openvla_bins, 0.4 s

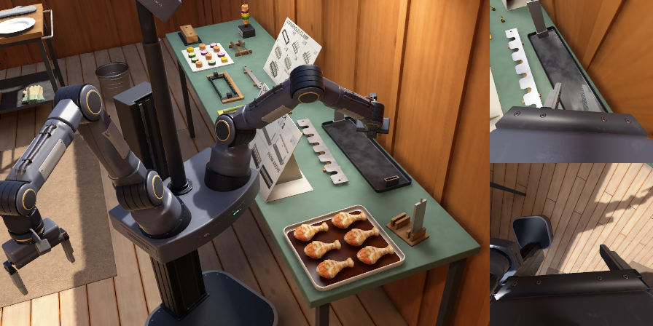R -449 249 1156, 8 80 59, -68 48 -56, 110. L 469 -114 1865, 24 20 95, 96 9 -26, 38. Base. Camera 1247, -8 -80 -59

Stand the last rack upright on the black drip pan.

128 128 128 128 128 128 255 135 156 58 124 158 155 89 128 128 128
